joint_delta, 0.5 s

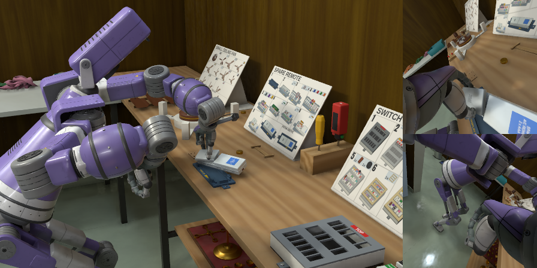R joints 127 125 -76 115 134 -113 -97, 168 -438 138, 0 0 -100, -17 99 0, 0, tips 17 38 105, 20 54 107, 7 45 63, -10 43 56. L joints 135 -10 -104 69 91 -116 160, 510 -51 61, 2 4 -100, -9 -100 -4, 52, tips 8 -18 123, 25 -79 125, 12 -91 126, -10 -43 56. Torso joints 289. Base. Camera -76 -1527 696, 34 88 -34, 93 -37 -3

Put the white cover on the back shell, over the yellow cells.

R500500497497498500496500t502513494i502488493m500499500r500500500 L497468471414591503574485t507491499i498508499m495520498r500500500 B500500500
